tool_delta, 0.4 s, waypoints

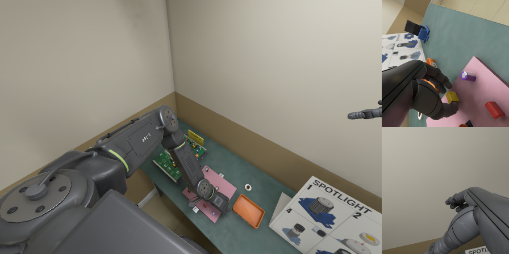R 350 175 212, -28 68 68, 93 1 36, 81, tips 13 -10 103, 18 89 104, 3 90 105, -11 90 102, -24 88 86. L 134 725 187, 22 94 27, -77 0 64, 24, tips 13 -21 104, 20 -58 105, 5 -58 105, -8 -34 55, -18 -33 50. Base. Camera 757, 0 72 69, 100 0 0

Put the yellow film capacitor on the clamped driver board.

R500501501501500499500 L501500503500500500488t500494500i500506500m500506500r500500500l500500500 B500500500
